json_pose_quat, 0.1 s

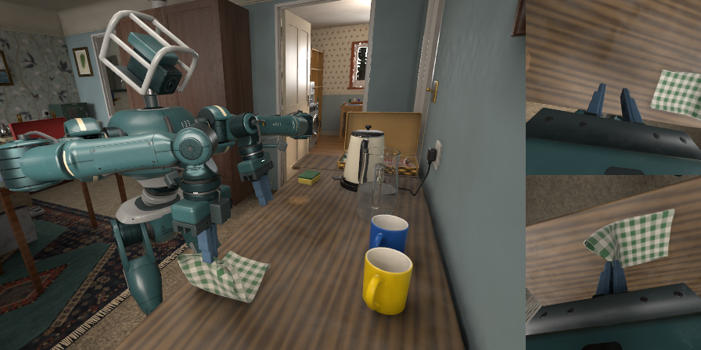R 555 -119 114, 1 0 -100, -42 91 0, 3. L 426 131 108, 25 11 -96, 41 -91 0, 28. Base. Camera 954 -315 413, -73 60 -32, 65 76 -4
{"right": {"position": [0.555, -0.119, 0.114], "rotation": [0.004, -0.216, 0.976, 0.000], "gripper": 0.003}, "left": {"position": [0.426, 0.131, 0.108], "rotation": [0.029, -0.969, -0.206, -0.134], "gripper": 0.028}, "base": [0.000, 0.000, 0.000]}

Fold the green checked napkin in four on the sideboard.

{"right": {"position": [0.537, -0.083, 0.109], "rotation": [0.003, -0.216, 0.976, 0.000], "gripper": 0.000}}
